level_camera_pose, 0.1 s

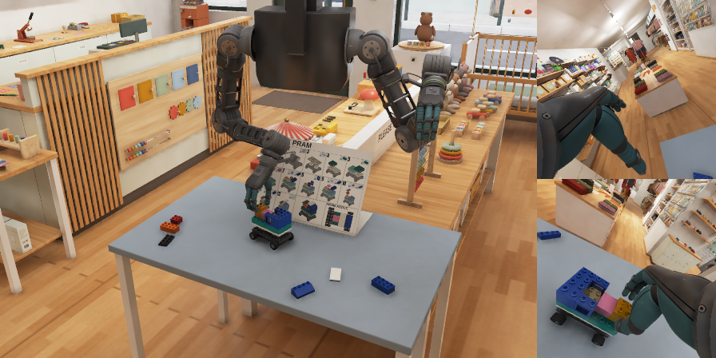R -45 839 1587, 2 100 -2, -69 0 -72, 46, tips 14 16 124, 24 77 125, 6 77 125, -10 42 59. L 400 493 1308, -11 94 -32, 28 34 90, 96, tips 15 12 123, 21 -106 124, 4 -106 125, -13 -107 122. Base. Camera 959, -1 42 91, 100 2 0
R489710647502600498431500428046t500500500i500500500m500500500r500500500 L600623577489594468528534590096t500500500i500500500m500500500r500500500 B500500500

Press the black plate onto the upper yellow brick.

R489707647502600498431500428048t501500500i500501500m500501500r500498505
